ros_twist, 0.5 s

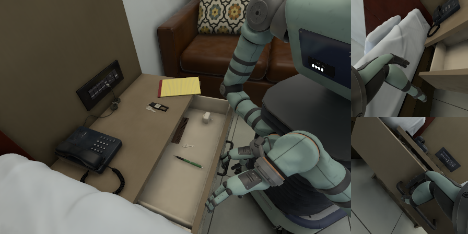R 369 -70 60, 26 -9 -96, 81 -52 27, 17, tips 13 26 103, 18 60 105, 1 52 104. L 491 70 210, 34 0 -94, -94 0 -34, 81, tips 13 10 103, 18 -89 104, 3 -89 105. Camera 625 206 681, -19 -69 -69, -92 37 -11

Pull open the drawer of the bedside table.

right_twist: {linear: {x: -0.002, y: 0.001, z: 0.020}, angular: {x: 0.00, y: 0.00, z: 0.00}}
right_gripper: {position: 0.030}
right_thumb: {thumb_x: 0.000, thumb_y: -0.002, thumb_z: 0.000}
right_index: {index_x: 0.001, index_y: -0.009, index_z: 0.001}
right_middle: {middle_x: 0.007, middle_y: 0.012, middle_z: 0.000}
left_twist: {linear: {x: 0.000, y: 0.000, z: -0.001}, angular: {x: 0.00, y: 0.00, z: 0.00}}
left_gripper: {position: 0.081}
left_thumb: {thumb_x: 0.000, thumb_y: 0.000, thumb_z: 0.000}
left_index: {index_x: 0.000, index_y: 0.000, index_z: 0.000}
left_middle: {middle_x: 0.000, middle_y: 0.000, middle_z: 0.000}
